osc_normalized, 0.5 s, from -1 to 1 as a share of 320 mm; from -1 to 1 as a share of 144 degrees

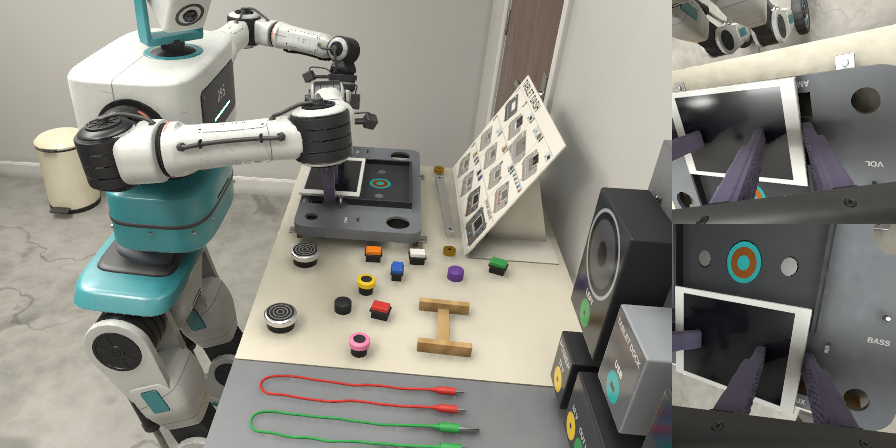R 331 177 74, 0 34 -94, 0 -94 -34, 47. L 331 336 73, 0 -34 -94, 0 94 -34, 46. Base. Camera 459 -1030 720, -8 85 -52, 99 11 2

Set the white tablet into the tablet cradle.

[0.002, -0.022, 0.001, 0.000, 0.000, 0.000, 0.28, -0.002, 0.023, -0.001, 0.002, 0.000, -0.001, 0.29, 0.000, 0.000, 0.000]
